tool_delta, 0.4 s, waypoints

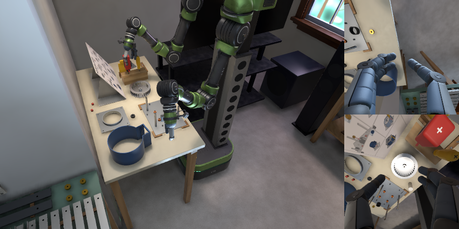R -274 820 1321, -5 100 -4, 37 6 93, 71, tips 0 -45 146, 12 43 147, -12 43 147. L -5 838 696, 0 100 0, 16 0 -99, 25, tips 0 22 146, 12 -20 147, -12 -20 147. Base. Camera 1867, 0 71 70, 100 -1 0

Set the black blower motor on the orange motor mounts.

R581561444508507524501t500500500i500501500m500501500 L500500500500500500501t500501500i500500500m500499500 B500500500
